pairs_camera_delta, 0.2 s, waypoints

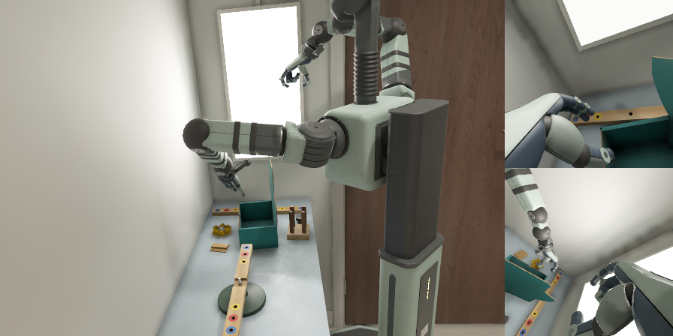R 151 -280 1290, 9 94 33, -95 -2 30, 29, tips 13 11 91, 14 68 92, 5 37 62, -8 34 55. L -50 88 1425, 47 75 47, 43 27 -86, 52, tips 12 -7 104, 20 -72 106, 6 -72 105, -9 -34 55. Base. Camera 720, -8 -94 -34

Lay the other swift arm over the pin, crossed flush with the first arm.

R: position x=+1 y=+0 z=-2 rotation rx=+0.1 ry=+0.0 rz=+0.0 thumb thumb_x=+0 thumb_y=+0 thumb_z=+0 index index_x=+0 index_y=+0 index_z=+0 middle middle_x=+0 middle_y=+0 middle_z=+0 ring ring_x=+0 ring_y=+0 ring_z=-1 | L: position x=+1 y=+0 z=-1 rotation rx=+0.2 ry=+0.0 rz=+0.0 grip=-1 thumb thumb_x=+0 thumb_y=+0 thumb_z=+1 index index_x=+0 index_y=+0 index_z=+0 middle middle_x=+0 middle_y=-1 middle_z=+0 ring ring_x=+0 ring_y=+0 ring_z=-1 | base forward=+5 left=-1 turn_left=-1.1
